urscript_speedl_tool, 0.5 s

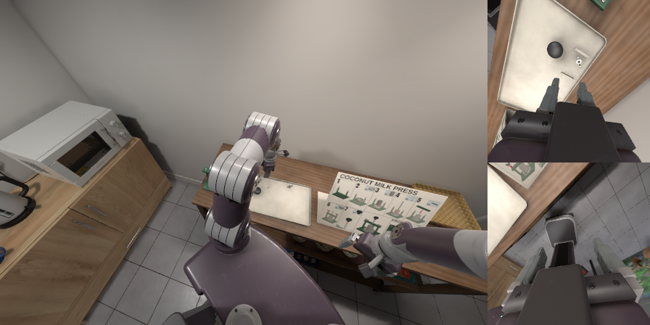R 373 609 81, 0 100 0, 68 0 -73, 94. L 119 729 499, -2 100 -1, -7 0 100, 37. Base. Head 47 52. Camera 873, 0 79 61, 100 0 0

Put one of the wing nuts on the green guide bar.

speedl(in_tool([0.000, 0.001, 0.000, 0.00, 0.00, 0.00]), a=5) # right
rq_move(0) # right
speedl(in_tool([-0.233, -0.037, 0.102, 0.00, 0.00, -0.29]), a=5) # left
rq_move(165) # left
set_base([0.000, 0.000, 0.000])
set_head([0.00, 0.00])
